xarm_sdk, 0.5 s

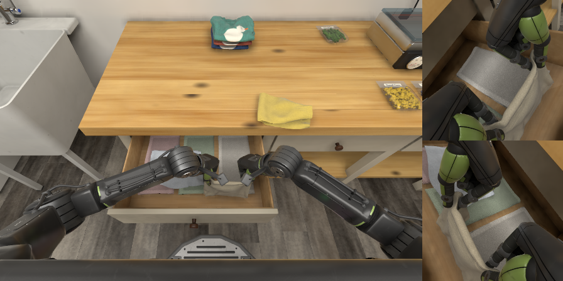R 365 -118 681, -23 -1 -97, 84 50 -20, 0, tips 15 38 125, 17 53 126, 7 45 63, -10 43 56, -22 42 51. L 365 3 682, -23 0 -97, -85 49 20, 0, tips 16 -39 125, 16 -54 126, 6 -45 63, -10 -43 56, -22 -42 51. Base. Head 0 56. Camera 104 0 1327, 55 0 -83, 0 -100 0
right.set_servo_cartesian([364.6, -118.2, 680.8, -168.1, -6.5, 119.5])
right.set_gripper_position(0)
right.move_thumb(14.7, 37.9, 125.4)
right.move_index(16.7, 52.5, 125.9)
right.move_middle(6.6, 44.9, 62.6)
right.move_ring(-9.7, 43.2, 55.7)
right.move_little(-21.9, 41.6, 50.7)
left.set_servo_cartesian([365.3, 3.3, 681.9, 168.4, -6.7, -118.7])
left.set_gripper_position(0)
left.move_thumb(15.8, -39.1, 125.3)
left.move_index(16.3, -54.4, 126.4)
left.move_middle(6.3, -45.1, 63.0)
left.move_ring(-10.1, -42.9, 56.1)
left.move_little(-21.8, -41.7, 51.1)
base.move(0.0, 0.0, 0.0)
head.move(-0.1, 55.9)

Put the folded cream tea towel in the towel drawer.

right.set_servo_cartesian([406.1, -120.0, 667.3, -171.4, -4.2, 119.7])
right.move_thumb(17.4, 59.6, 116.8)
right.move_index(20.1, 32.5, 117.4)
right.move_middle(6.6, 44.6, 63.2)
right.move_ring(-10.2, 42.8, 55.8)
right.move_little(-21.3, 40.7, 51.5)
left.set_servo_cartesian([407.3, 4.9, 668.2, 171.9, -5.1, -118.7])
left.move_thumb(17.3, -60.5, 116.9)
left.move_index(20.4, -31.8, 116.8)
left.move_middle(6.3, -45.2, 63.0)
left.move_ring(-10.4, -42.5, 56.2)
left.move_little(-21.4, -41.7, 51.1)
head.move(0.0, 56.0)
